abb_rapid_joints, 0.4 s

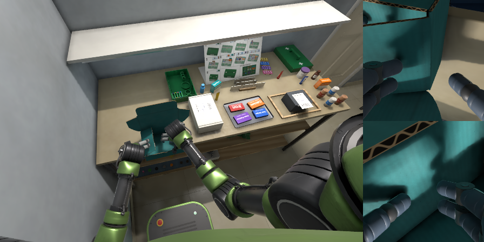R joints -22 3 87 -14 -87 -47, 515 -33 830, 35 43 -83, 19 84 51, 28, tips 0 -22 145, 12 22 146, -12 23 147. L joints -21 -12 110 -31 -79 -57, 490 108 899, 54 -32 -78, 10 94 -32, 52, tips 0 36 146, 12 -30 145, -12 -35 147. Torso joints 716. Base. Head -13 58. Camera 93 -14 1707, 51 -12 -85, -23 -97 0
T_ROB_R: MoveAbsJ [-21.9,3.2,87.2,-14.2,-87.2,-46.7], vmax, fine, tool0;
T_ROB_R: g_MoveTo 27.9;
T_ROB_R: Set_thumb [0.0,-22.5,144.8];
T_ROB_R: Set_index [11.5,22.5,146.4];
T_ROB_R: Set_middle [-11.5,22.6,147.1];
T_ROB_L: MoveAbsJ [-20.9,-11.6,110.0,-31.2,-79.0,-56.8], vmax, fine, tool0;
T_ROB_L: g_MoveTo 51.8;
T_ROB_L: Set_thumb [0.0,36.2,145.6];
T_ROB_L: Set_index [11.5,-30.1,145.3];
T_ROB_L: Set_middle [-11.5,-35.3,146.5];
Set_torso [715.7];
Set_base [0.0,0.0,0.0];
Set_head [-13.2,58.3];

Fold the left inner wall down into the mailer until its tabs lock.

T_ROB_R: MoveAbsJ [-21.7,3.3,85.1,-13.7,-85.4,-46.7], vmax, fine, tool0;
T_ROB_R: g_MoveTo 54.8;
T_ROB_R: Set_thumb [0.0,-50.1,147.9];
T_ROB_R: Set_index [11.5,23.1,146.9];
T_ROB_R: Set_middle [-11.5,22.2,147.0];
T_ROB_L: MoveAbsJ [-21.9,0.5,93.6,-28.0,-90.0,-59.2], vmax, fine, tool0;
T_ROB_L: g_MoveTo 52.7;
T_ROB_L: Set_thumb [0.0,33.7,145.1];
T_ROB_L: Set_index [11.5,-33.5,146.8];
T_ROB_L: Set_middle [-11.5,-33.6,146.0];
Set_torso [714.5];
